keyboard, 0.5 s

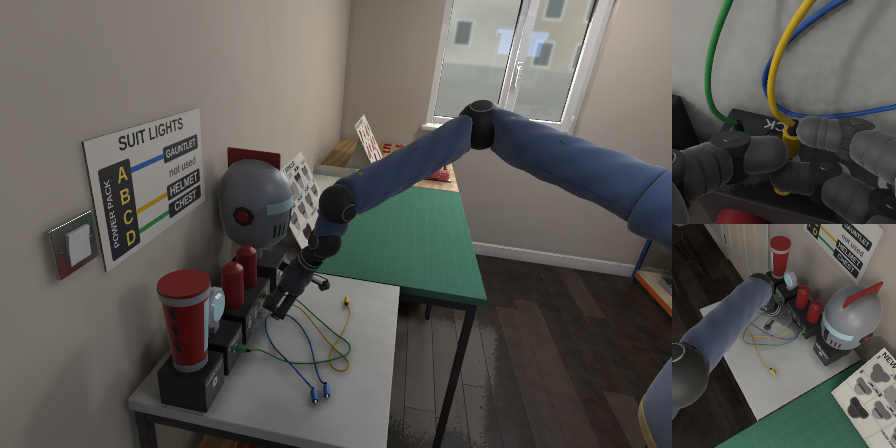R -116 655 910, -47 85 24, -15 19 -97, 0, tips 0 -9 158, 15 18 164, -15 1 157. Base. Camera 707, 3 41 91, 100 -8 0

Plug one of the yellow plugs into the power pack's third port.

> a4 r1 w1 j1
